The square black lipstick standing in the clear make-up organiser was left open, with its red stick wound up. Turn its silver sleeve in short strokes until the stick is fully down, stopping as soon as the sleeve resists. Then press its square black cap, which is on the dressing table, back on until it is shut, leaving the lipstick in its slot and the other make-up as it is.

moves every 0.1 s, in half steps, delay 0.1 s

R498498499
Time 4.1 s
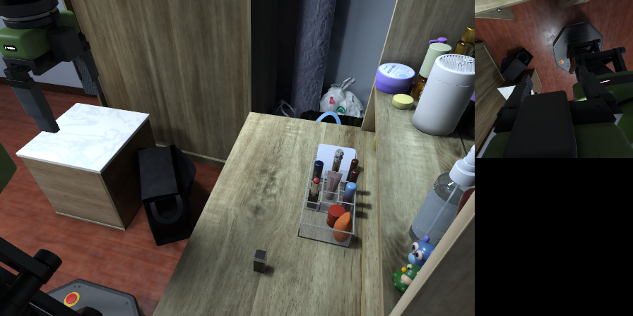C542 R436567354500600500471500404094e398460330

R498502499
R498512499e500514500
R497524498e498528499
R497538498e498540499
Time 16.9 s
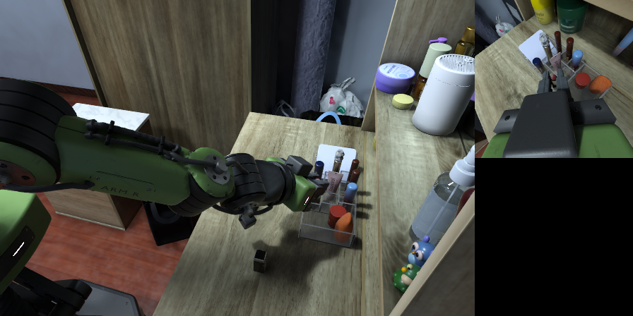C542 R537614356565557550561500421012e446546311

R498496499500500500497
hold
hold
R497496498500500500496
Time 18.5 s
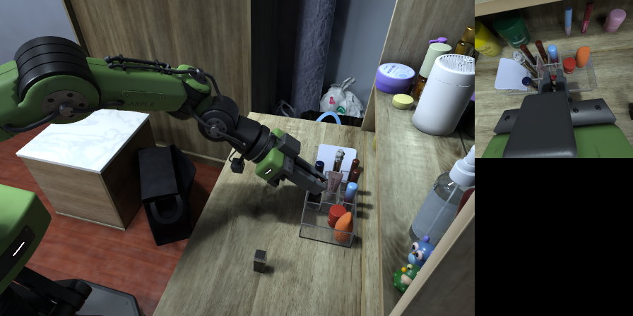C542 R537614354578557476472499404012e440553347

R497500489500534500500e480610565
R497500498501524498500
R495498509501516498512e487578522
R495496504501510498500e494540506
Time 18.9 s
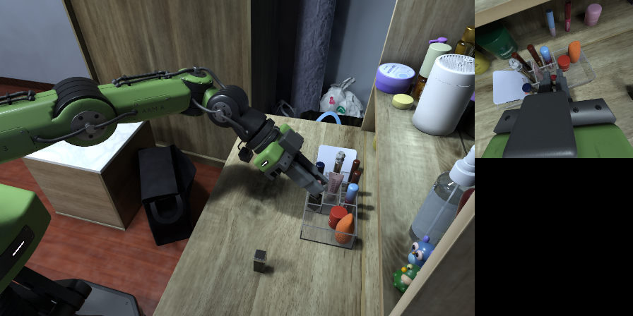C542 R537614354573558462454500411012e437572356

R494496499
hold
R497496498500500500500
hold
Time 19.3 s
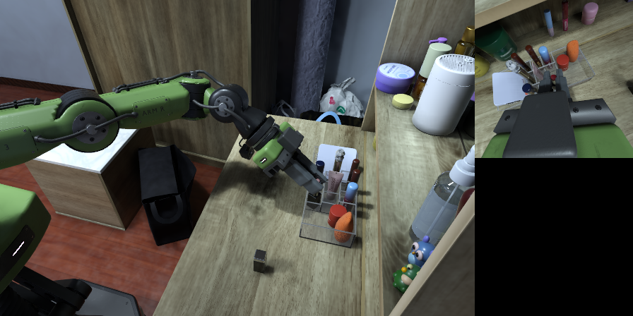C542 R536614354572557461452500412012e436573356

hold
hold
R498498496
R502500489500494500500e505462499
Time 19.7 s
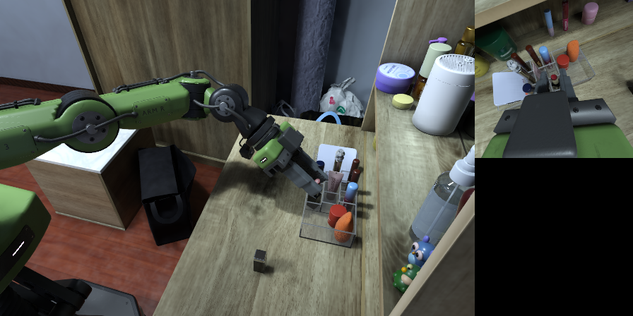C542 R537614354572557461452500412024e436574356

R500498493500484500500
R493494503500476500500e514410473
R493496508500466500500
R499494506500454500500e522406417
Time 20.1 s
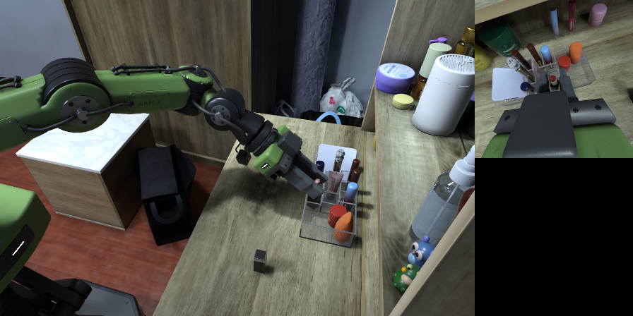C542 R537615354577557473467500406024e439555350

R499494506500442500500
R497498505500428500500
R495500504502418501500
R495498501502416501500
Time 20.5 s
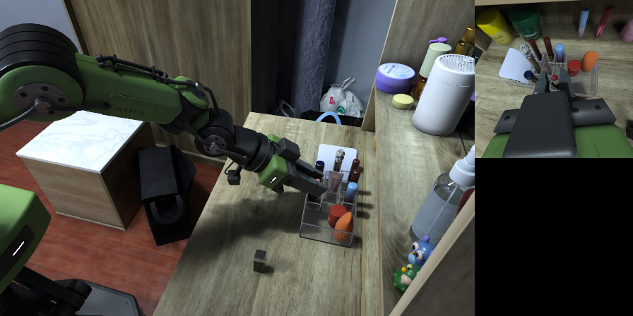C542 R537614355582557506509499400024e442542334

R495498501502422501500
R496498502502436501500
R495500501500454500500e515542444
R496500500500474500500
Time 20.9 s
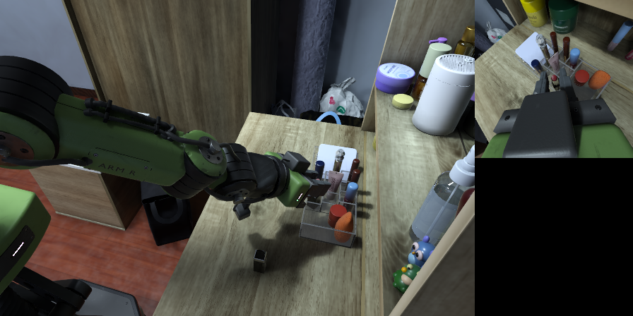C542 R536614356567557548558500419024e445544312

R497498498
hold
hold
hold
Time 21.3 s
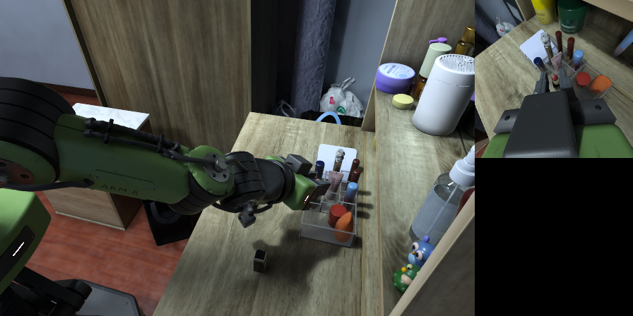C542 R536614356565557550562500421024e446546311

hold
R497498498500500500497
R499498497500500500496
hold
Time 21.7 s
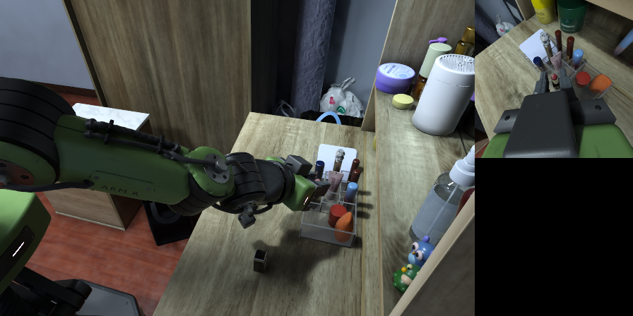C542 R536614356564557550562500421024e446546310

hold
hold
R496496500500500500497
hold
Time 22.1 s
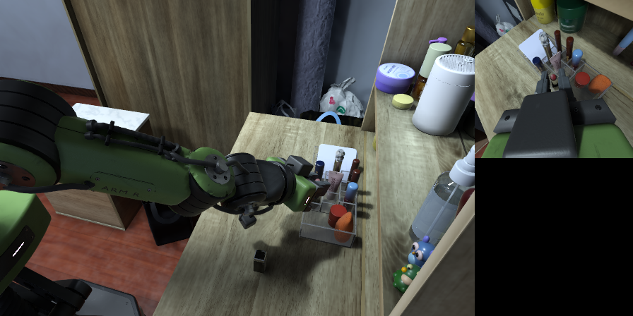C542 R536614356564558550562500421017e446546310

R498496499500500500497
hold
R498498499501500498497
hold
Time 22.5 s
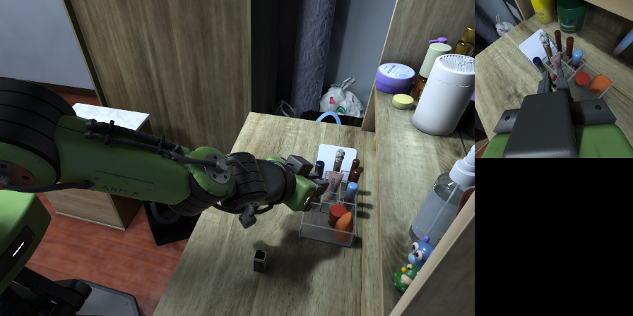C542 R537614356565557551562500421012e446546310

R497496498500500500497
hold
hold
R498496499500504500496
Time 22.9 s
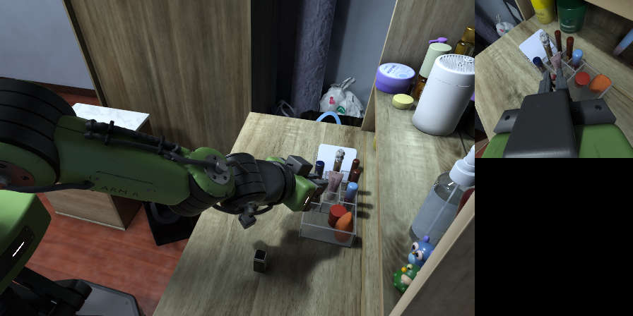C542 R536614356565557551562500421012e446546310

R498496499500514500508
R499498497500526500500
R499498497500536500500
R498498496500544500500
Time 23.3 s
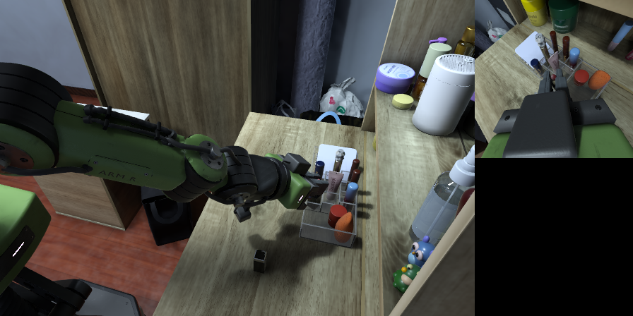C542 R537614356572557538547500412012e445542315

R498498496500552500500
R499498497500558500500
R499498497500562500500
R499498497500564500500
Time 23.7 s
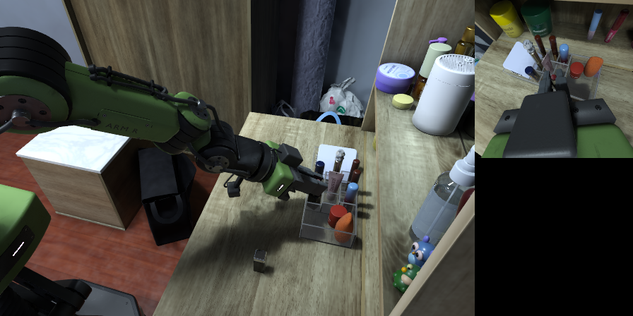C542 R537614355582557506508500400012e442541330

R498498496500562500500
R496498495500554500500
R496498495501544498500
R495500492501538498500
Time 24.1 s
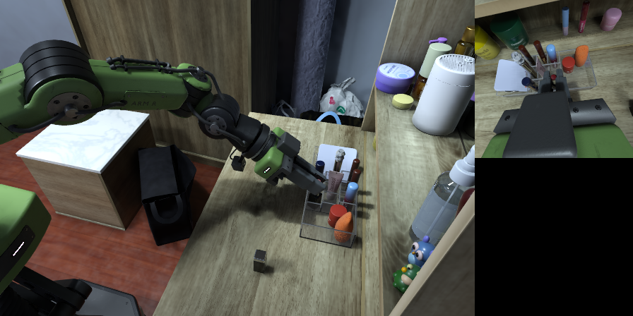C542 R537614354578557474468499405012e440555348

R496500491502530501500e478620559
R496500502503520499500e482596534
R496498507501512498512
R495498501498506499500
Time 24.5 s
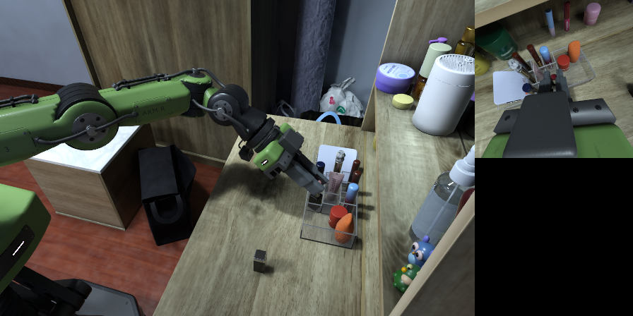C542 R537614354573557462453501412012e437571356

hold
R497498498500500500500
hold
hold
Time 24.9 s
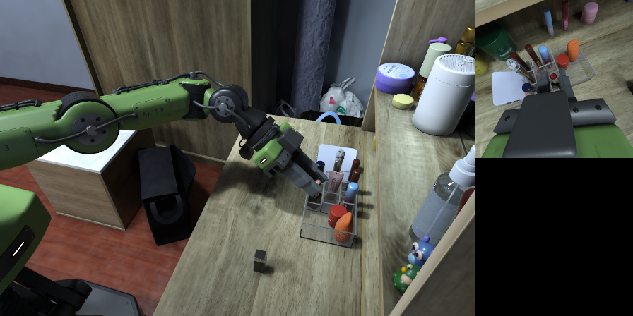C542 R536614354572557460452500412024e436574356

R501496491501498498500e504476500
R500496493500488500500
R497496498499480502500
R495496504500474500500e514410462
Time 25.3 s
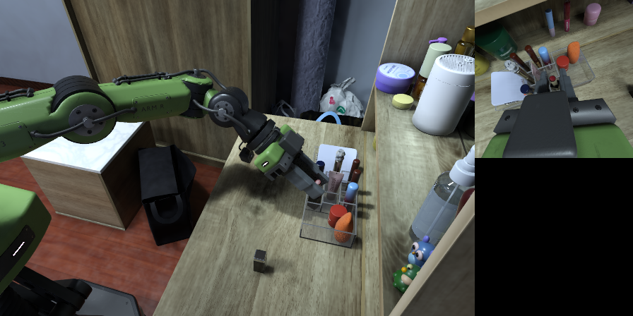C542 R537614353574557465457500410024e437568356

R497496505500460500500e523404427
R499494506500446500500
R499494506500434500500
R495500504502422501500
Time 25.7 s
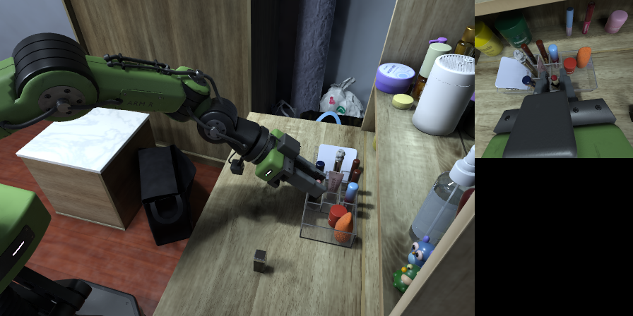C542 R537614355582557495494499400024e441543337

R493500503502418501500
R495498501502420501500
R496498502502428501500
R496498500500444500500
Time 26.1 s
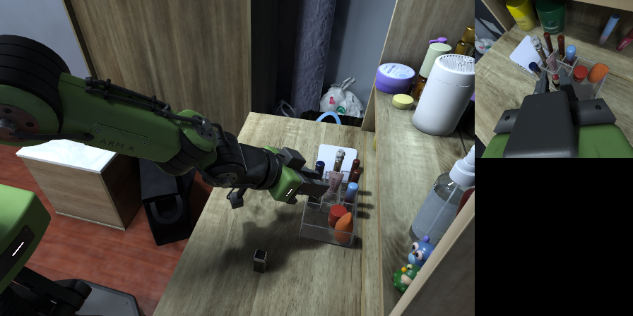C542 R537614356572557539548500412024e444541317

R494500499500464500500e512536453
hold
R498498496500496500500
hold
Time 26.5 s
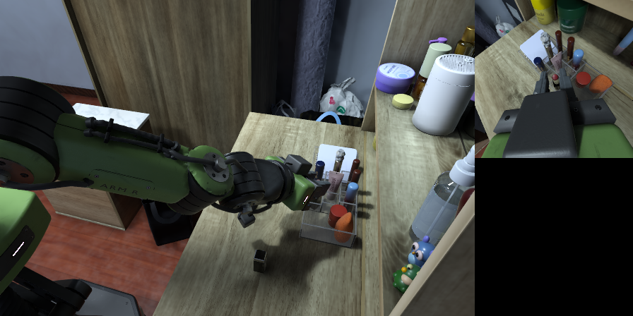C542 R536614356565557550561500421024e446545311

hold
hold
R499498497500500500497
R502498497500500500496
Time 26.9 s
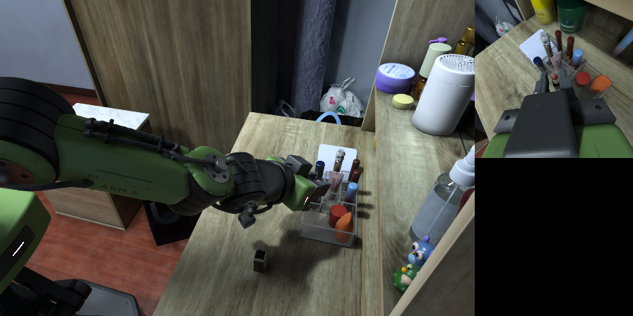C542 R536614356565557550561500421024e446546311

hold
hold
R498496499500500500497
hold
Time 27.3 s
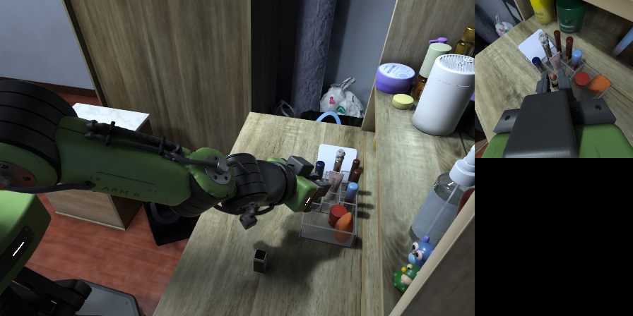C542 R537614356565558550561500421017e446546310

R498496499500500500497
hold
R498496499501500498497
hold
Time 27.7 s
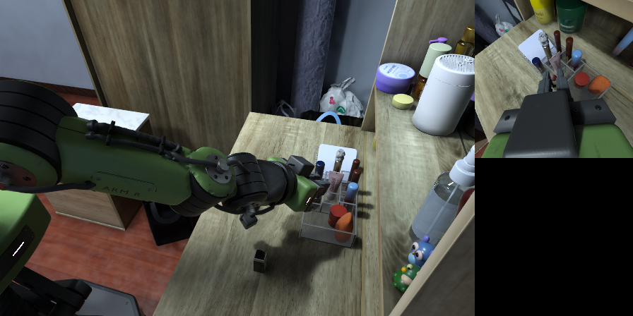C542 R537614356564558550561500421012e446546311

R497498498500500500497
hold
R498496499500508500500
R499496497500520500496
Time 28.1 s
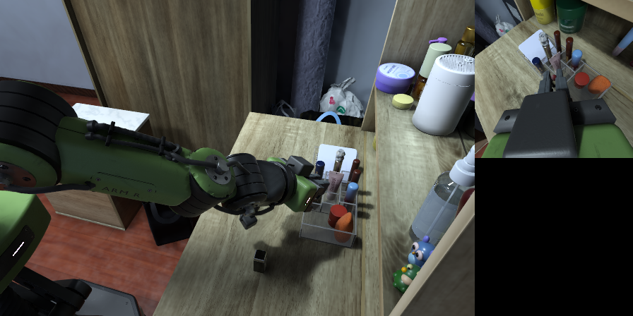C542 R537614356565557550561500421012e446546310

R499498497500532500508
R498498499500540500500
R497498498500548500500
R498498496500556500500
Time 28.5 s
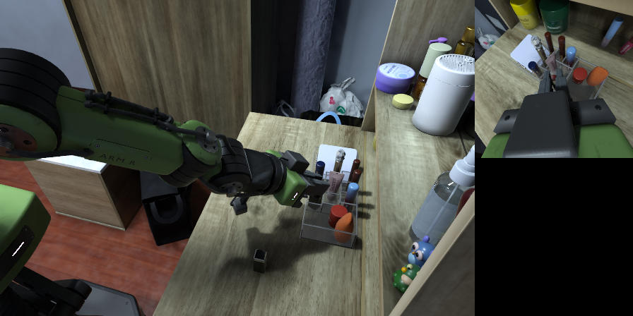C542 R537614355577557528535500406012e444540320

R499498497500562500500
R499498497500564500500
R498498496500562500500
R496498495501558498500
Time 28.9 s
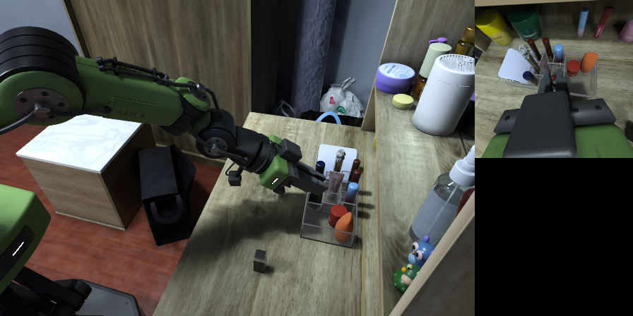C542 R538614354581557492490499400012e442545338

R497498493501550498500
R495500492500542500500
R496500491502534501500e480614565
R497500498503524499500e481612543
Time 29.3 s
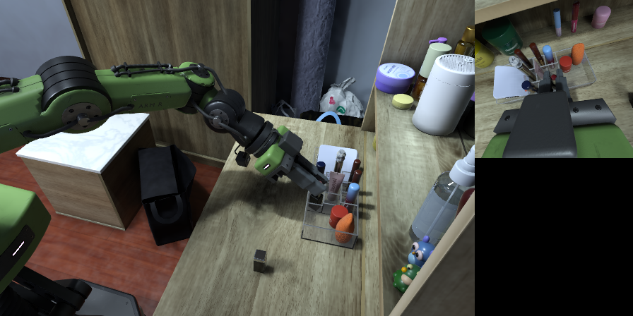C542 R537614353576558469462500408012e439558350

R496498507501516498512e486574520
R494498506498510499500e494532506
hold
hold
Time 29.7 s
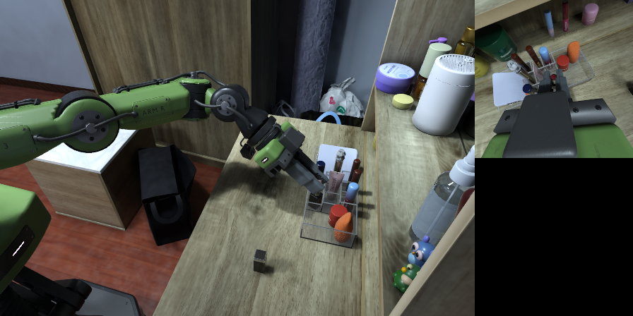C542 R537614354571557460451500413019e437573356

R499496495
R502498489503492499500e505466496
R499498495500484500500
R493494503498478499500
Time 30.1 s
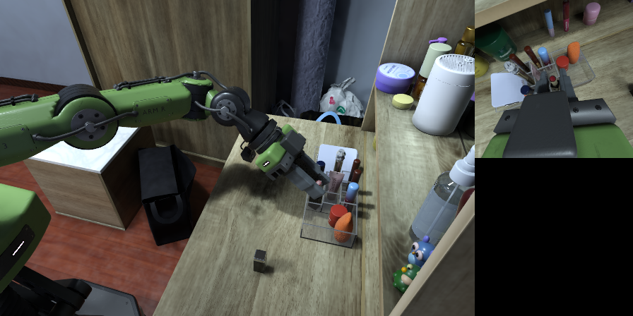C542 R538615353573558463455501411024e437571356

R494494506498468499500
R497494505500454500500e522400420
R497496505502444501500
R500496504502430501500
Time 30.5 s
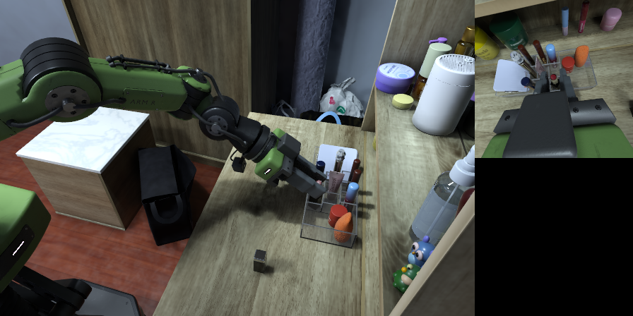C542 R537614354581557489486500401024e441546340

R497500505501418503500
R495500501502418501500
R495498501502422501500
R495498501500436500500
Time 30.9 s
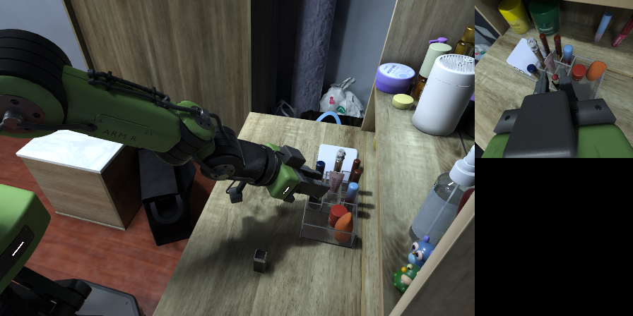C542 R537614356576557529536500407024e443540324

R496498500500452500500
R497498498500472500500e509532461
R496500495
hold
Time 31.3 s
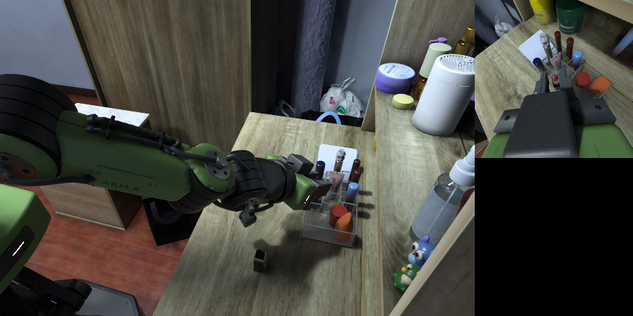C542 R537614356565558550561500421024e446546311

hold
R499498497501500498497
R502498497
hold
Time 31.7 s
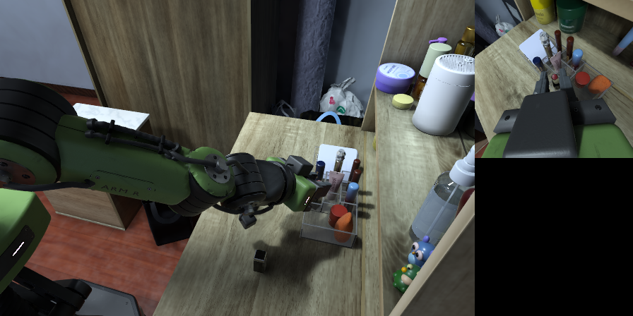C542 R537614356565557550561500421024e446546311

hold
R496496500500500500497
hold
R498496499500500500497
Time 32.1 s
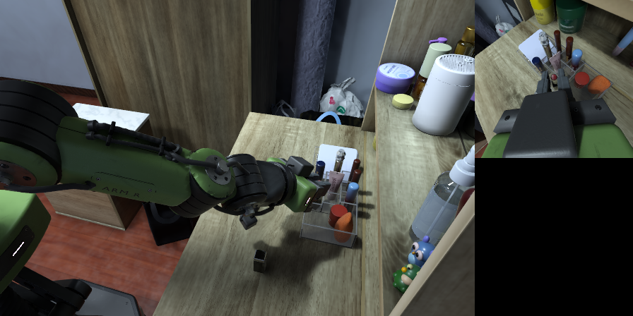C542 R537614356565557550561500421018e446546311

hold
R498498499500500500497
hold
R498496499500500500497
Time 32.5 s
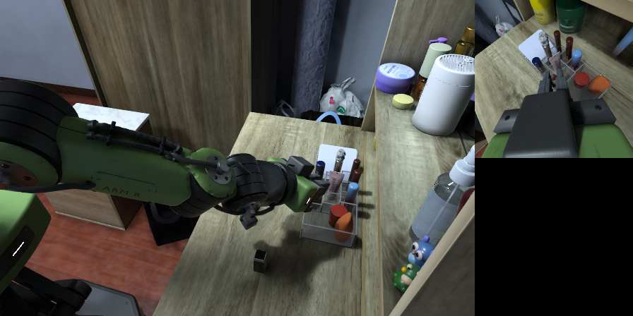C542 R537614356565557550561500421012e446547311

hold
hold
hold
R497498498500508500500
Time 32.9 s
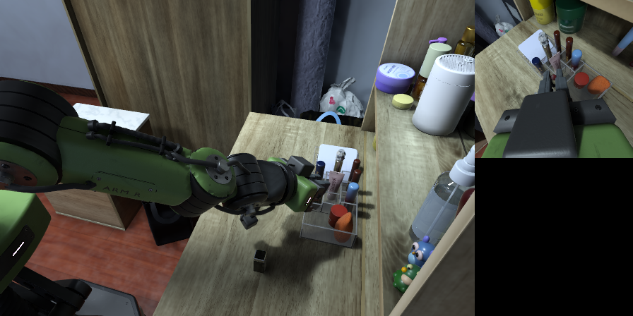C542 R537614356565557550561500421012e446547311

R497498498500518500500
R498498499500530500500
R499498497500540500500
R499498497500550500500
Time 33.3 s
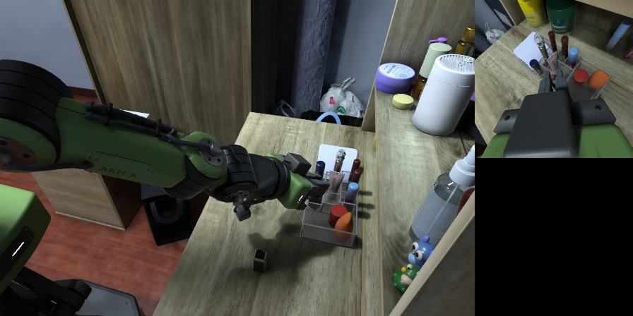C542 R537614355574557536544500410012e445542317

R498498496500558500500
R498498496500562500500
R499498495500564500500
R499498495500562500500
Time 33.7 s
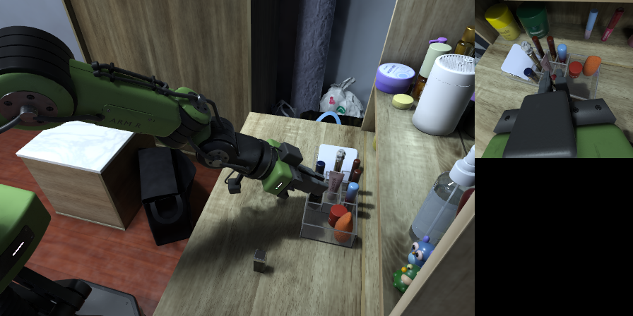C542 R537614355582557506508500400012e443540328

R499498495500560500500
R496498495500550500500
R494498494501540498500
R496500488503534499500e483608560
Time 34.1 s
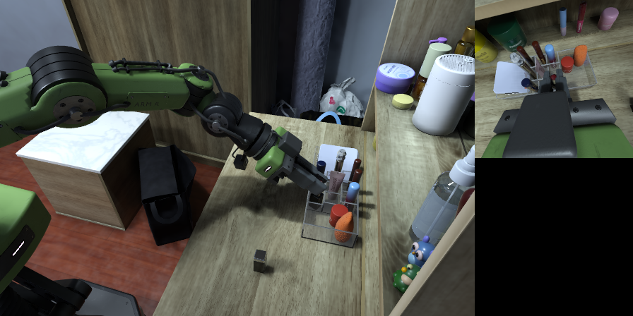C542 R537614354577557471465499406012e439558350

R496500495503526499500e480614544
R496498507501516498512e487578522
R494498506498510499500e493534508
hold
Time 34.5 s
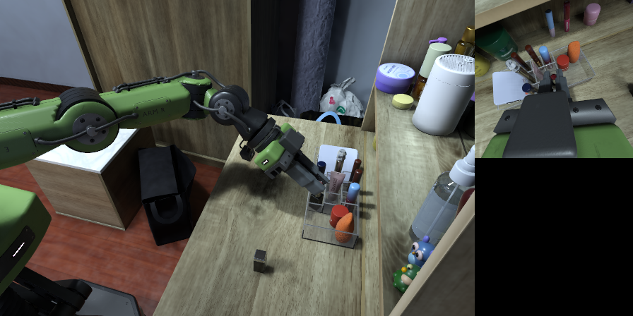C542 R537614354572557461453500412012e437573356

hold
hold
hold
hold
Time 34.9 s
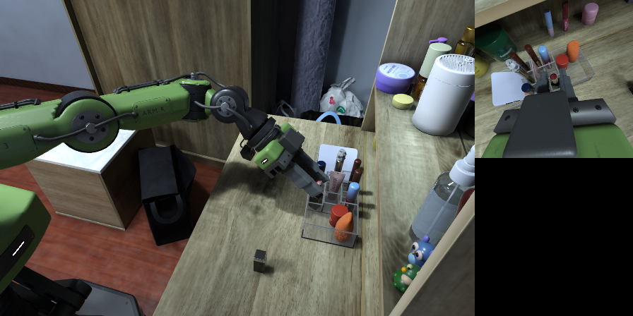C542 R537614354572557460452500412024e437574356

R501498491503494499500e507470497
R500498493502484501500
R495494501499478502500
R494494506498466499500e518400448
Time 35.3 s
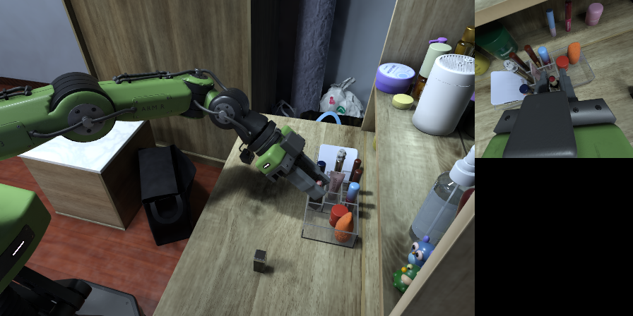C542 R537615353575558467460500408024e438561353

R499496506498452499500e522402417
R499494506500442500500
R497498505502428501500
R495500504502418501500
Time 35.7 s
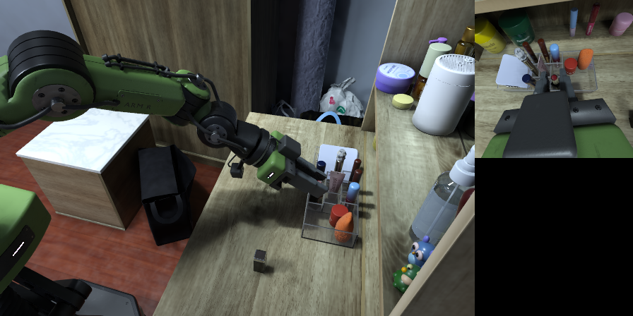C542 R538614355582557501502499400024e442542334

R495500501502418501500
R495498501502422501500
R495498501500436500500
R496498500500454500500
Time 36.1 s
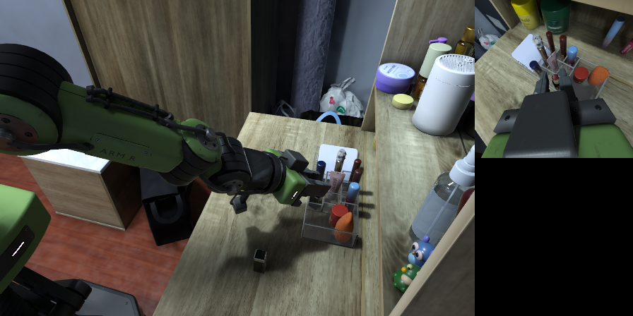C542 R537614356570557543552500415024e445543315

R496500500500474500500
hold
hold
hold
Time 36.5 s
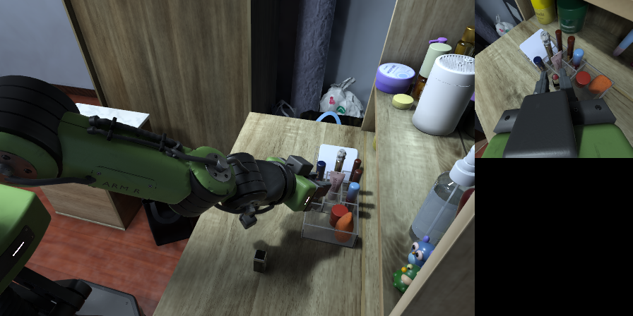C542 R537614356565557550562500421024e446546312

R499496497500500500497
R500496496
hold
hold
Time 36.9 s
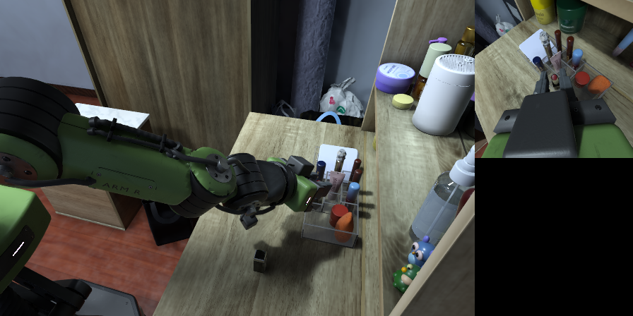C542 R537614356565557551562500421024e446546312

hold
R498498499500500500496
hold
hold
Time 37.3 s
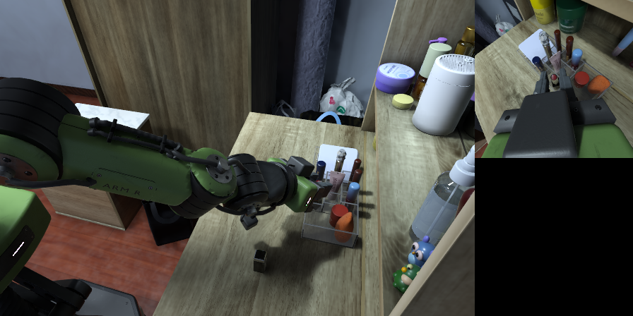C542 R537614356565557550562500421020e446547312

R496496500500500500497
hold
R498496499500500500497
hold
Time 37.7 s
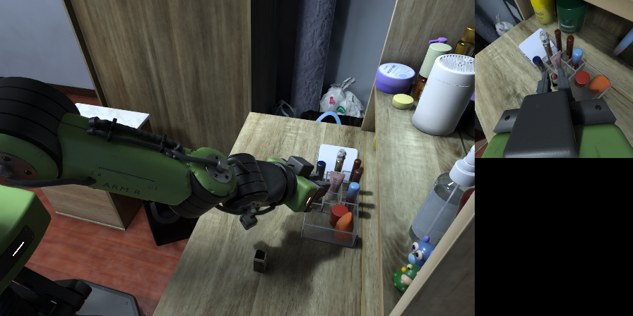C542 R537614356564558550562500421014e446546312

R498496499500500500497
hold
R498496499500500500497
hold
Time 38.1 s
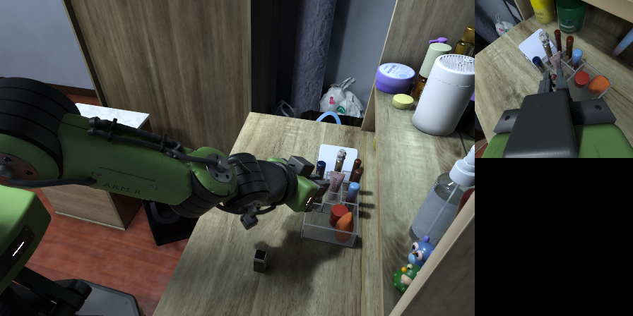C542 R537614356564558550562500421012e446547312

hold
R496496500501502498496
R497496498501510498508
R498496499500520500500
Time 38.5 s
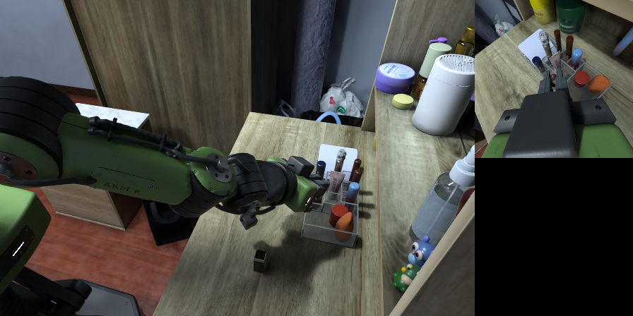C542 R537614356566557549559500420011e446545313

R499496497500530500500e493478524
R498498499500540500500
R498498496500550500500
R498498496500556500500
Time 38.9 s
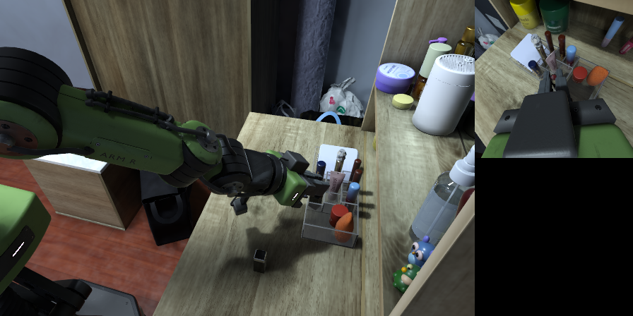C542 R537614355577557528534500406012e444540321

R500498496500560500500
R500498496500564500500
R499496495500564500500
R496496495501560498500
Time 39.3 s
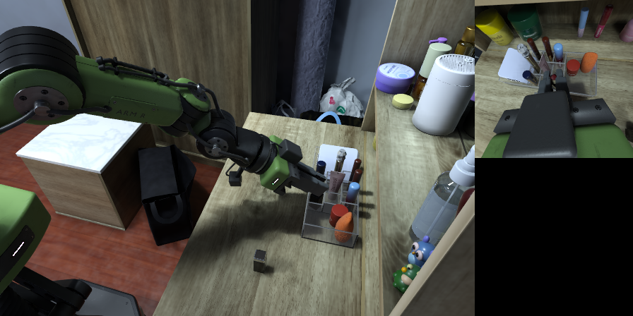C542 R538614355582558496496499400012e442542334

R494498494501550498500
R495500492500540500500
R497500489500534500500e482616561
R497498498501524498500e482614541
